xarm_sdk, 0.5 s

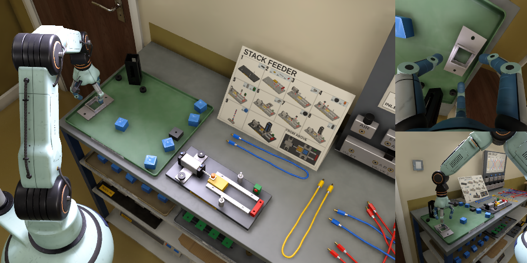R 429 301 983, 0 0 -100, 14 99 0, 78, tips 0 -47 146, 40 23 147, -41 24 146. Base. Camera -181 -621 2104, 49 35 -80, 57 -82 -1
arm.set_servo_cartesian([429.3, 301.5, 983.0, -179.9, -0.1, 172.0])
arm.set_gripper_position(464)
arm.move_thumb(0.0, -47.2, 146.5)
arm.move_index(39.9, 23.1, 146.7)
arm.move_middle(-40.7, 23.6, 146.3)
base.move(0.0, 0.0, 0.0)

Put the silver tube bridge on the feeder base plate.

arm.set_servo_cartesian([428.8, 302.4, 964.0, -180.3, 0.3, 175.0])
arm.set_gripper_position(467)
arm.move_thumb(0.0, -47.1, 146.5)
arm.move_index(40.2, 23.2, 146.7)
arm.move_middle(-40.7, 24.0, 146.5)
